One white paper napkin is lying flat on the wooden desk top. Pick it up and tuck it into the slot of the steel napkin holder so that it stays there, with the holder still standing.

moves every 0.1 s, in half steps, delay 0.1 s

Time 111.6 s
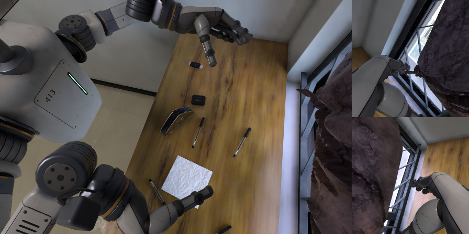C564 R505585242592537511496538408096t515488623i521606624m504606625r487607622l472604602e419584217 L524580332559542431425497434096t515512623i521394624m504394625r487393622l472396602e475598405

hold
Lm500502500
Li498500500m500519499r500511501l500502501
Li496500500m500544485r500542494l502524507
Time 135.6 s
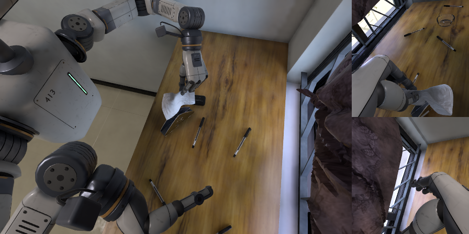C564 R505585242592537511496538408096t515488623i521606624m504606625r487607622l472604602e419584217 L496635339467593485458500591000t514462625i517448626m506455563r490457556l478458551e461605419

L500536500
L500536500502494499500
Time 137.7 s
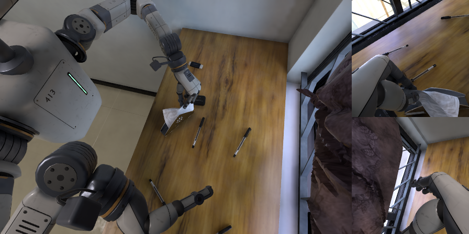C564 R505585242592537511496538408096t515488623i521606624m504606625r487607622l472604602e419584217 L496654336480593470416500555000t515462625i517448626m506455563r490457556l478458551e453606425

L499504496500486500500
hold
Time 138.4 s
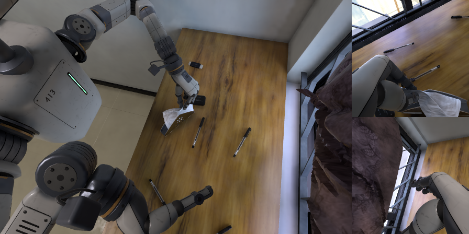C564 R505585242592537511496538408096t515488623i521606624m504606625r487607622l472604602e419584217 L496655336483593468412500547000t515462625i517448626m506455563r490457556l478458551e453607425

hold
hold
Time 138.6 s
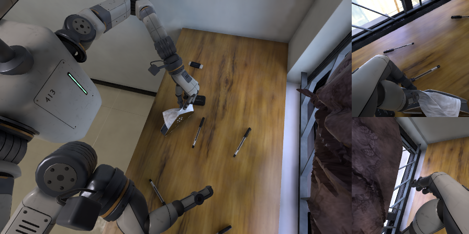C564 R505585242592537511496538408096t515488623i521606624m504606625r487607622l472604602e419584217 L496655336483593468412500547000t515462625i517448626m506455563r490457556l478458551e453607425

Lt502490496i502510496m500500502r500501502l500501501
Lt501504499i500494500m500501507r500504504l501502505
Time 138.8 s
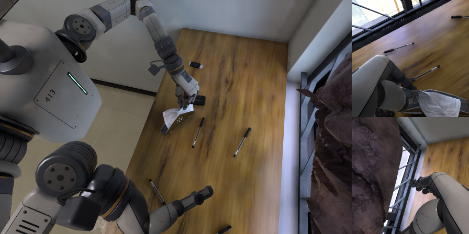C564 R505585242592537511496538408096t515488623i521606624m504606625r487607622l472604602e419584217 L496655336483593468412500547000t515462625i517448626m506455563r490457556l478458551e453607425

Lt500515499i498480500m500501507r500502508
Lt500518500i498479499m500500506r500501505l501502506
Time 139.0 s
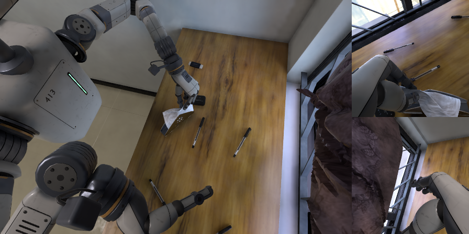C564 R505585242592537511496538408096t515488623i521606624m504606625r487607622l472604602e419584217 L496655336483593468412500547000t515462624i517447626m506456566r490459558l478459552e453607425

Lt500513500i499485499m500500502r500500503l500501504
Li500495499m500500502r500500502l500501503
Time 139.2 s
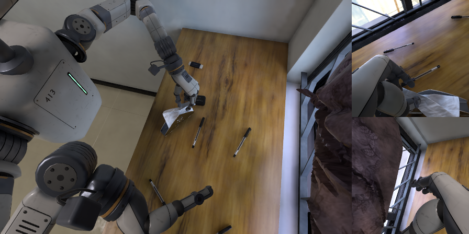C564 R505585242592537511496538408096t515488623i521606624m504606625r487607622l472604602e419584217 L496655336483593468412500547015t515473624i516432626m506456570r490460563l479460556e453607425

Lt500501500m500500502r500500502
L500496500m500500503r500500502
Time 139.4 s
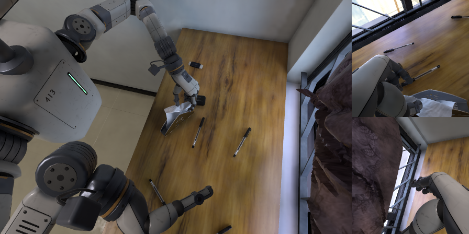C564 R505585242592537511496538408096t515488623i521606624m504606625r487607622l472604602e419584217 L496655336483593468412500547022t515478624i515427625m506456571r490460564l479461559e453607425

L500472500i500501501
L499442503r500500501
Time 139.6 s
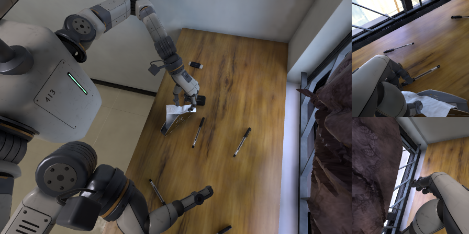C564 R505585242592537511496538408096t515488623i521606624m504606625r487607622l472604602e419584217 L496655336483593468412500547022t515479624i516427625m506456573r490460565l479461559e453607425

L493424515
L483420530
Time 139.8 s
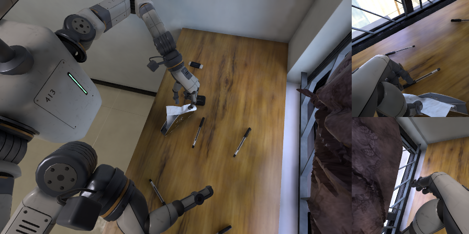C564 R505585242592537511496538408096t515488623i521606624m504606625r487607622l472604602e419584217 L496649336483593468412500547022t515479624i515427626m506456574r490460566l479461559e453605425

L477432541
L475452546
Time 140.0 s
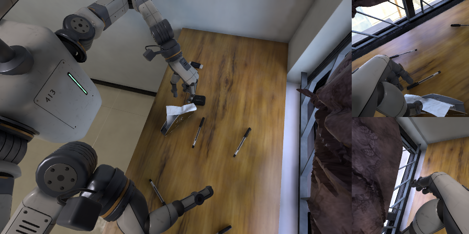C564 R505585242592537511496538408096t515488623i521606624m504606625r487607622l472604602e419584217 L494640339484593468412500547022t515479624i516428626m506456574r490460566l479461559e450600427

L479466540
L485476529
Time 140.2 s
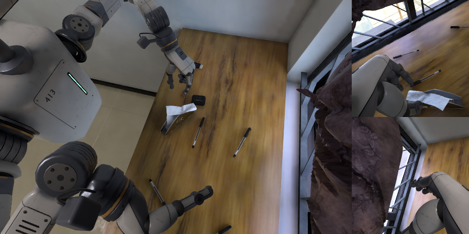C564 R505585242592537511496538408096t515488623i521606624m504606625r487607622l472604602e419584217 L492635343484593469412500547022t515479624i516428626m506456574r490460566l479461559e444595430

L491486516
hold
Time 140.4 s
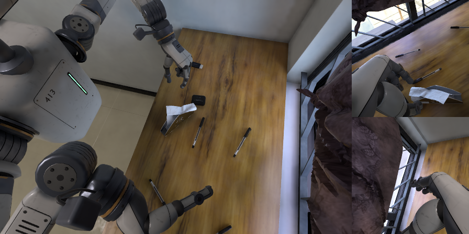C564 R505585242592537511496538408096t515488623i521606624m504606625r487607622l472604602e419584217 L489632348483593469412500547022t515479624i516428626m506456574r490460566l479461559e439591432

hold
hold
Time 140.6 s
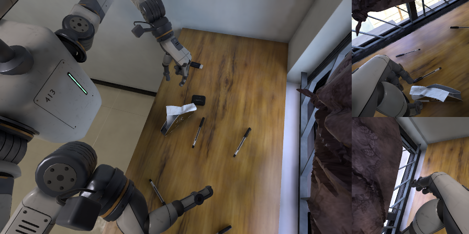C564 R505585242592537511496538408096t515488623i521606624m504606625r487607622l472604602e419584217 L489631348483593469412500547022t515479624i516428626m506456574r490460566l479461559e438590432

hold
hold
